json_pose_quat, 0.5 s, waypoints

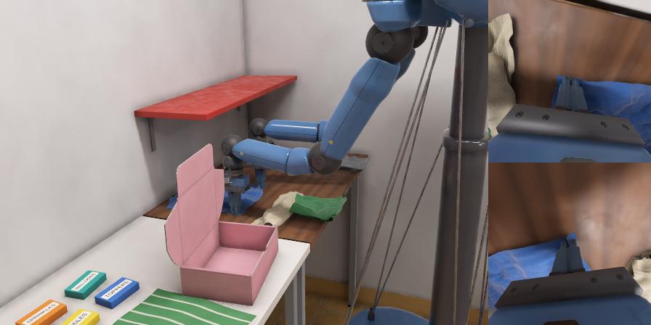R 573 -93 14, 1 0 -100, -100 0 -1, 4. L 563 153 14, 1 0 -100, 100 0 1, 4. Base. Camera -96 1428 642, 41 -86 -31, -91 -42 -5
{"right": {"position": [0.573, -0.093, 0.014], "rotation": [0.003, -0.706, 0.708, -0.002], "gripper": 0.004}, "left": {"position": [0.563, 0.153, 0.014], "rotation": [0.002, 0.708, 0.706, 0.004], "gripper": 0.004}, "base": [0.000, 0.000, 0.000]}

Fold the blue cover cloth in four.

{"right": {"position": [0.575, -0.093, 0.013], "gripper": 0.000}, "left": {"position": [0.564, 0.153, 0.012], "rotation": [0.001, 0.708, 0.706, 0.003], "gripper": 0.000}}
